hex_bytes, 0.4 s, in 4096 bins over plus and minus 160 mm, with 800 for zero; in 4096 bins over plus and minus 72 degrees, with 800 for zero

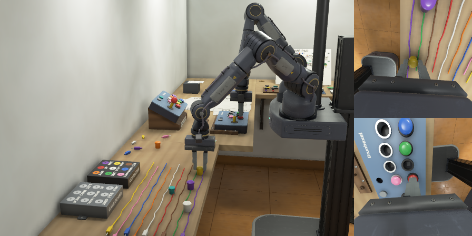R 326 568 2026, 0 100 0, 98 0 -20, 0. L 79 607 1425, 0 100 0, -98 0 19, 26. Base. Camera 640, 0 28 96, 100 2 0

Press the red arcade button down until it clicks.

7F9807858800800800FF48017FA7FF800800800FFF800800800
